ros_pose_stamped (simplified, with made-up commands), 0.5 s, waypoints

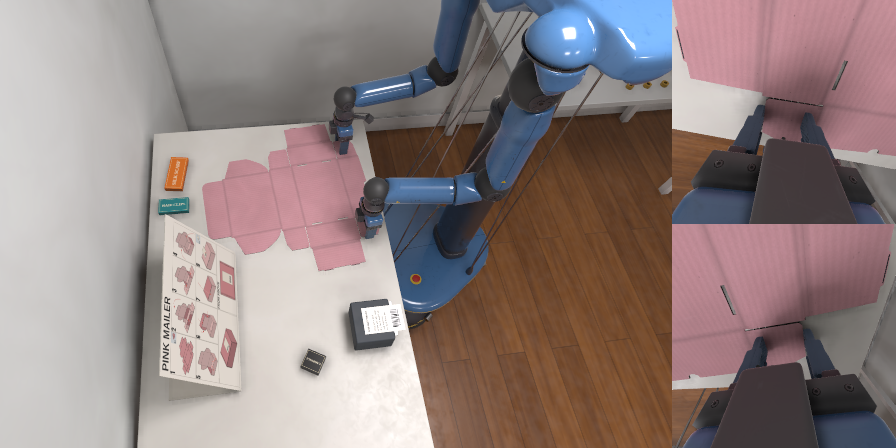R 357 -213 794, 0 2 -100, 0 -100 -2, 53. L 354 132 794, 0 -4 -100, 1 -100 4, 53. Base. Camera 707 859 2180, -16 -47 -87, -97 23 5
right_pose: {position: {x: 0.3567, y: -0.2135, z: 0.7944}, orientation: {x: -1.000, y: -0.002, z: -0.001, w: 0.012}}
right_gripper: {position: 0.0535}
left_pose: {position: {x: 0.3541, y: 0.1324, z: 0.7940}, orientation: {x: 1.000, y: 0.004, z: 0.001, w: 0.018}}
left_gripper: {position: 0.0533}
base: {forward: 0.0000, left: 0.0000, turn_left: 0.000}

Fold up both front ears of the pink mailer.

right_pose: {position: {x: 0.3554, y: -0.2054, z: 0.8092}, orientation: {x: -1.000, y: -0.002, z: 0.001, w: 0.025}}
right_gripper: {position: 0.0500}
left_pose: {position: {x: 0.3544, y: 0.1248, z: 0.8101}, orientation: {x: 1.000, y: 0.004, z: -0.002, w: 0.027}}
left_gripper: {position: 0.0502}
base: {forward: 0.0000, left: 0.0001, turn_left: 0.000}
